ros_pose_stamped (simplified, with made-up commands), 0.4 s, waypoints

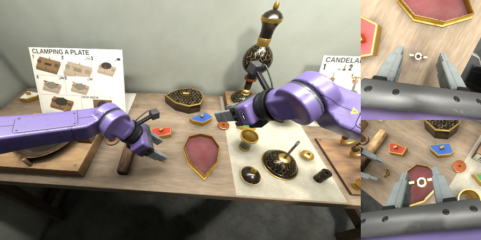R 483 -111 225, 54 45 -70, 64 -77 0, 39. L 449 92 74, 18 -51 -84, -95 -32 0, 60. Base. Head 3 46. Camera 131 4 552, 70 3 -72, 5 -100 0
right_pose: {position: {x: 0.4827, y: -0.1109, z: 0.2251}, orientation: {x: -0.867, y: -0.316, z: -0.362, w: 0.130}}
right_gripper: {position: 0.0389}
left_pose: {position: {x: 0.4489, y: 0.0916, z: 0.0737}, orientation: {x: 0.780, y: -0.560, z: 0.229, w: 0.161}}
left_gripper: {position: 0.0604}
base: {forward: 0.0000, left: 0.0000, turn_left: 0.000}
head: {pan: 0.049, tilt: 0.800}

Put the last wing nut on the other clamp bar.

right_pose: {position: {x: 0.4827, y: -0.1108, z: 0.2251}, orientation: {x: -0.867, y: -0.316, z: -0.362, w: 0.130}}
right_gripper: {position: 0.0303}
left_pose: {position: {x: 0.4534, y: 0.0830, z: 0.0194}, orientation: {x: 0.780, y: -0.560, z: 0.228, w: 0.161}}
